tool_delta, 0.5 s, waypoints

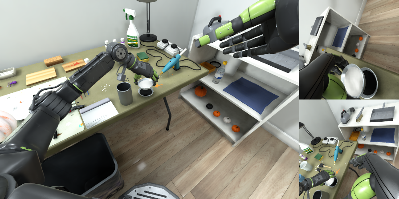R 134 108 263, -64 61 47, 71 23 66, 96, tips 15 -12 123, 21 106 124, 4 106 125, -13 107 122, -28 104 102. L -22 422 502, -1 96 29, -100 0 -3, 76, tips 15 -1 124, 21 -92 125, 4 -93 125, -12 -87 122, -28 -89 109. Camera 493, 0 74 68, 100 0 0

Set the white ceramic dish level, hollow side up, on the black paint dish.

R500500500 L510500533496498501484t501496500i500503501m500502500r500501500l500500500
